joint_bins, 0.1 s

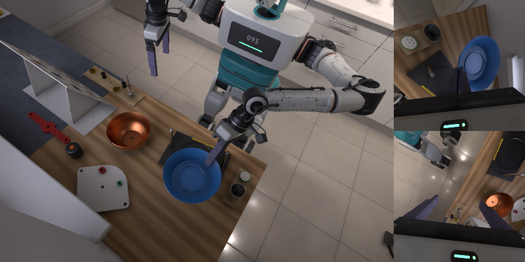R joints 135 57 -110 111 -61 100 -56, 380 -270 1049, 0 0 -100, 95 31 0, 128. L joints 111 31 -107 93 86 -63 -41, 602 100 965, 47 -14 -87, 83 -24 49, 4. Torso joints 298. Base. Camera 921 181 1647, -49 -22 -84, -53 84 8

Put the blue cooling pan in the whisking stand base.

128 128 128 128 128 128 128 255 133 134 132 142 131 126 124 0 128 128 128 128
